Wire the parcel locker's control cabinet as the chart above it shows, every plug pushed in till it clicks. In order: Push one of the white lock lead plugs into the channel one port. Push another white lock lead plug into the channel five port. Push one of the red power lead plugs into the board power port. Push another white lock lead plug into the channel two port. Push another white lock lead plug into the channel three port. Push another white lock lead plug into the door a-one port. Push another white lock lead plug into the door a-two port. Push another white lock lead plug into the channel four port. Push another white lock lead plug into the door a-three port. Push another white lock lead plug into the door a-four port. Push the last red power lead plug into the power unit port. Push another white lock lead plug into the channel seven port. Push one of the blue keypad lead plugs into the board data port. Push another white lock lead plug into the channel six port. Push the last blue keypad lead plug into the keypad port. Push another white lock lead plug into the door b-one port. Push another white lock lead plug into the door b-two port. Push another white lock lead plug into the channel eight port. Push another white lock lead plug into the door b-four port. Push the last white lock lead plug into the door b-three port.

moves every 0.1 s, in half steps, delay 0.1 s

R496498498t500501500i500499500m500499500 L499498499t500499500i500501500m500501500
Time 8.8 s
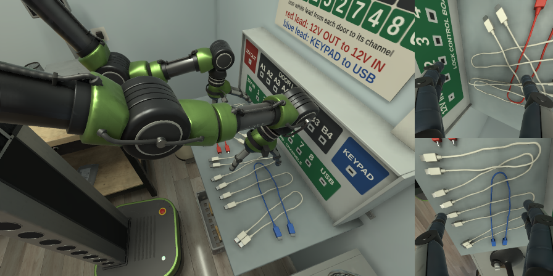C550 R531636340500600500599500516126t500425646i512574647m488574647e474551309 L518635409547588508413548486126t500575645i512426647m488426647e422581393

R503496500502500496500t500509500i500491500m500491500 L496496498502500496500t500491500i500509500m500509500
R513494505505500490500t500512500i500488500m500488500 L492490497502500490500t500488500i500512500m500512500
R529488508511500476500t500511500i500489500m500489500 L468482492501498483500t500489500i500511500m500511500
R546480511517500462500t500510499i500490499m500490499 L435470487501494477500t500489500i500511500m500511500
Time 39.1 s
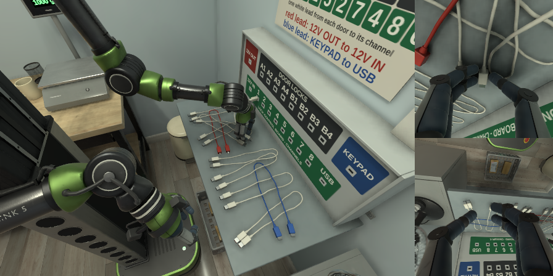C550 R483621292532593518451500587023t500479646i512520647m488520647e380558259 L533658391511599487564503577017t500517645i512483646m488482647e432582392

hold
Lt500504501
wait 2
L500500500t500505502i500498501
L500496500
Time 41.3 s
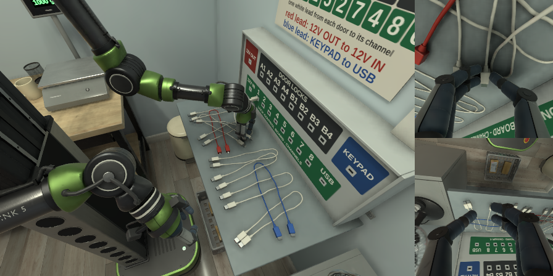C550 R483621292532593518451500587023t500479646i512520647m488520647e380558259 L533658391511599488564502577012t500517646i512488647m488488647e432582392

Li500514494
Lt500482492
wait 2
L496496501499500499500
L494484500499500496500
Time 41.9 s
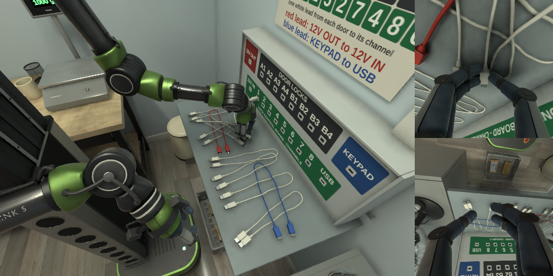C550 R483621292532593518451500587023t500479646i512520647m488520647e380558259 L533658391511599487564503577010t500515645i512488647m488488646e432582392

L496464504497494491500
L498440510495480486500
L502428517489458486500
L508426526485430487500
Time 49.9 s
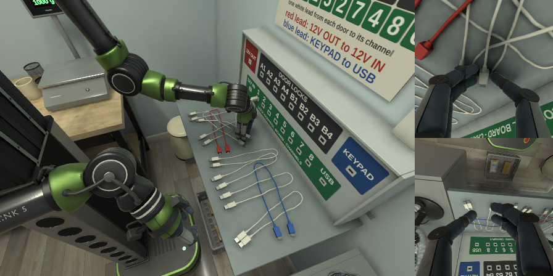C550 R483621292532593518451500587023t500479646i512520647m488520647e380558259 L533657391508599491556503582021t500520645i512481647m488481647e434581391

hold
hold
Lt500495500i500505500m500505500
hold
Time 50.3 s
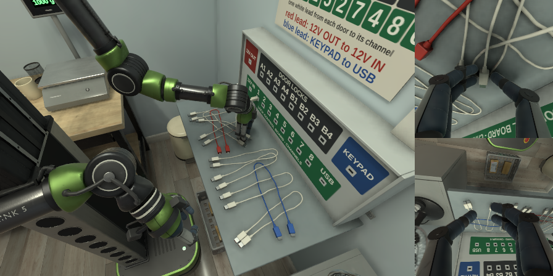C550 R483621292532593518451500587023t500479646i512520647m488520647e380558259 L533657391508599491556503582021t500520645i512481647m488481647e434581391

Lt500495500i500505500m500505500
Lt500495500i500505500m500506500
Lt500498499i500502499m500502499
Lt500491496i500507497m500507497
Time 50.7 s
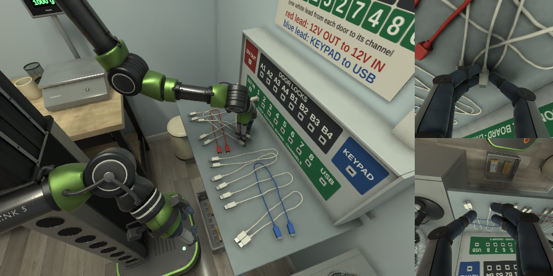C550 R483621292532593518451500587023t500479646i512520647m488520647e380558259 L533657391508599491556503582013t500516646i512486647m488486647e434581391

Lt500485493i500511495m500511495
Lt500483492i500513495m500513495
Li500513495m500513495
hold
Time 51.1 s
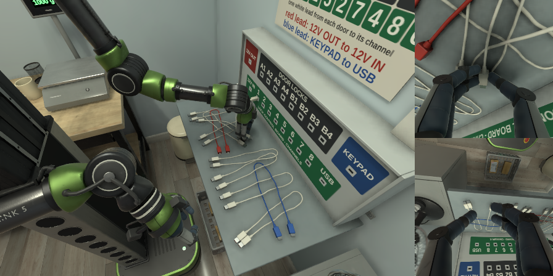C550 R483621292532593518451500587023t500479646i512520647m488520647e380558259 L533657391508599491556503582010t500514645i512486646m488486646e434581391

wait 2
L497494500500500497500
L497484500500502494500
L500468494498496489500
L508450485493486484500
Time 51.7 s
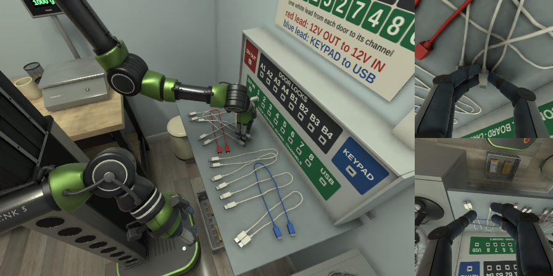C550 R483621292532593518451500587023t500479646i512520647m488520647e380558259 L533656391509599491557502582010t500514644i512486646m488486646e434582391

L518436472486468480500
L531430460479442478500
L544434450477420481500
L558444445479406484500
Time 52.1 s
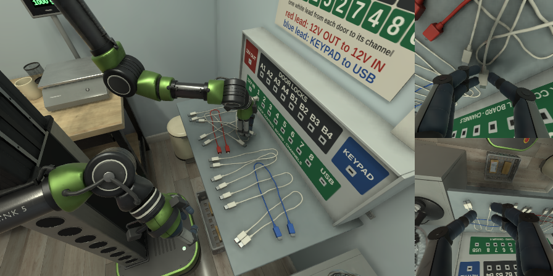C550 R483621292532593518451500587023t500479646i512520647m488520647e380558259 L535648387520597487545502589010t500514644i512486646m488486646e431582391

L570456448485404490500
L581468457494414500500
L579478473500432508500
L567486486505458514500
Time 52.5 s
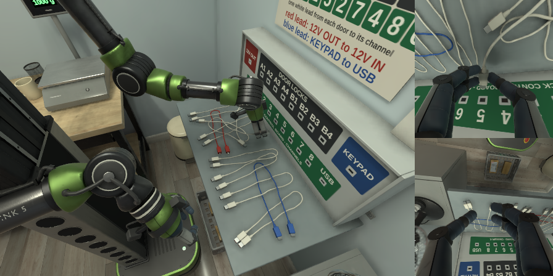C550 R483621292532593518451500587023t500479646i512520647m488520647e380558258 L547640378533594493492510599010t500514644i512486646m488486646e450574384

L544490497505478514500
hold
hold
L500496503500498503500
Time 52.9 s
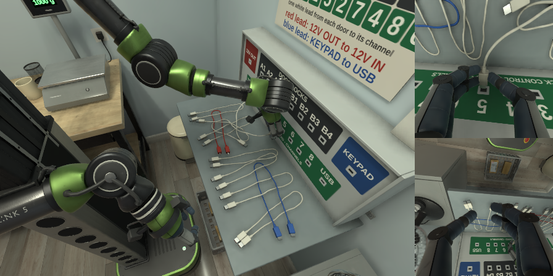C550 R483621292532593518451500587023t500479646i512520647m488520647e380558258 L555639377527596499478507597010t500514644i512486646m488486646e461567381

hold
hold
hold
hold
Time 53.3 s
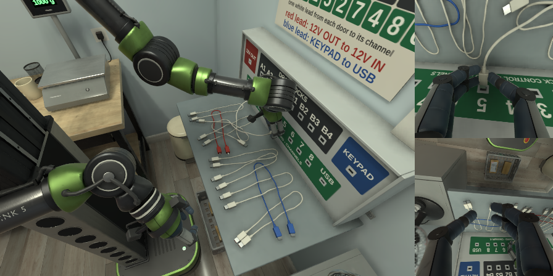C550 R483621292532593518451500587023t500479646i512520647m488520647e380558259 L555639378526597500477506597010t500514644i512486646m488486646e462566381

hold
hold
hold
hold
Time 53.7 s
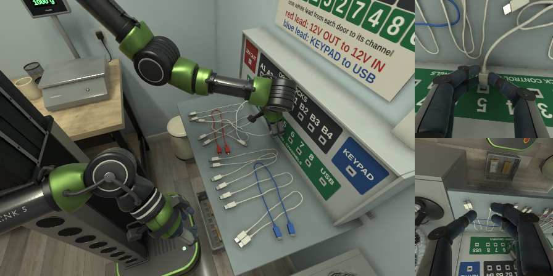C550 R483621292532593518451500587023t500479646i512520647m488520647e380558259 L555639378526597500477506597010t500514644i512486646m488486646e462566381

L500500503496498501500
L503500503493494504500
L507500504493494504500
L508500503494496503500
L510498505
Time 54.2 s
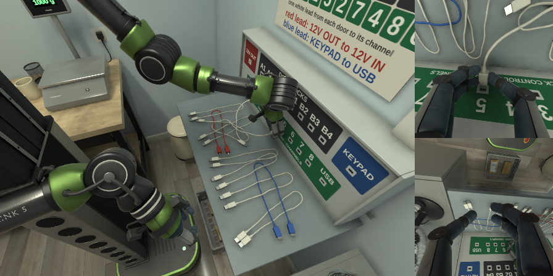C550 R483621292532593518451500587023t500479646i512520647m488520647e380558259 L556639378524597497475509596010t500514644i512486646m488486646e465564381

L510498505
L510498505
L510498505
L508498503
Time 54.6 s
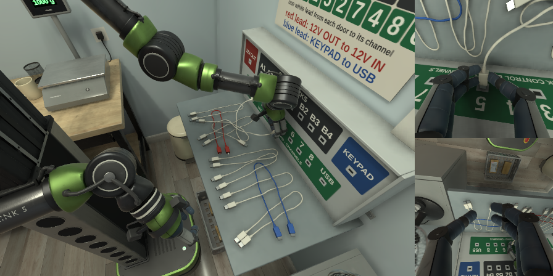C550 R483621292532593518451500587023t500479646i512520647m488520647e380558259 L557639378524597496475510596010t500513644i512486646m488486646e467562381

hold
hold
hold
hold
